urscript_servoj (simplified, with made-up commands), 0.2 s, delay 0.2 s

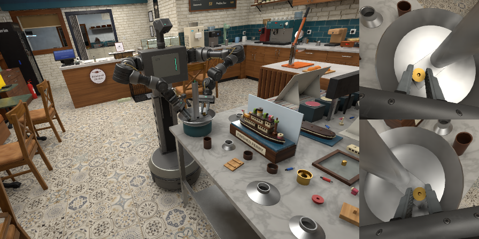R joints 95 18 -117 112 -32 -26 -62, 524 3 123, 36 50 -79, 81 -59 0, 25. L joints 95 36 -119 122 -31 -31 -64, 518 121 122, 44 -43 -79, -70 -72 0, 24. Torso joints 753. Base. Camera 1598 -413 680, -85 28 -44, 35 93 -9
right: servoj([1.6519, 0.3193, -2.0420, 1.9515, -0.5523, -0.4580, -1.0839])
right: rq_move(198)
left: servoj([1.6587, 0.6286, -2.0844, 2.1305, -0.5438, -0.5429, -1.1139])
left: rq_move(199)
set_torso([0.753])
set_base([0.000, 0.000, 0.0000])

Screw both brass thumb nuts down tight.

right: servoj([1.6784, 0.1139, -2.0236, 1.9842, -0.9468, -0.7143, -0.2849])
right: rq_move(224)
left: servoj([1.6860, 0.6547, -2.1233, 1.8586, -0.4550, 0.1540, -1.8332])
left: rq_move(222)
set_base([0.000, 0.000, -0.0006])
